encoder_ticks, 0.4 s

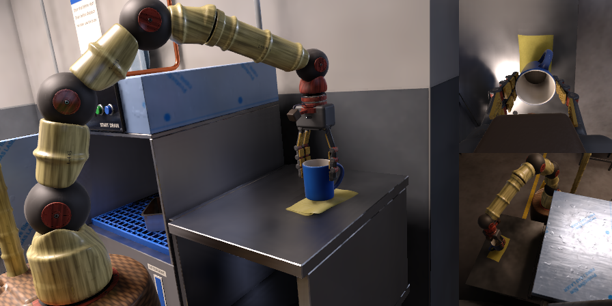R joints 27 16 26 72 0 66 -21, 602 -289 988, -1 0 -100, -10 -100 0, 76. Torso joints 117. Camera -254 -806 1298, 70 68 -23, 67 -73 -12
2353,2230,2350,2862,2045,2802,1809,76,117

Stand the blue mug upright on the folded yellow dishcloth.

2354,2234,2359,2867,2046,2781,1808,66,117
